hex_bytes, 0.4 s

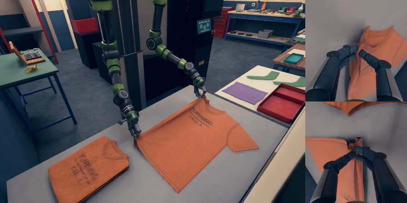R -114 687 634, 18 93 -31, -62 35 70, 0, tips 0 -8 145, 12 5 146, -12 5 146. L 352 686 1025, 22 94 -28, 60 -35 -72, 0, tips 0 13 145, 12 -3 145, -12 -5 146. Base. Camera 762, -2 58 82, 100 3 0

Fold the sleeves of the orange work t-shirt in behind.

7D8A278D68A681B7DCFFF8008008008008008008008008007FE5D68E3763801801FFF800800800800800800800800800800800800
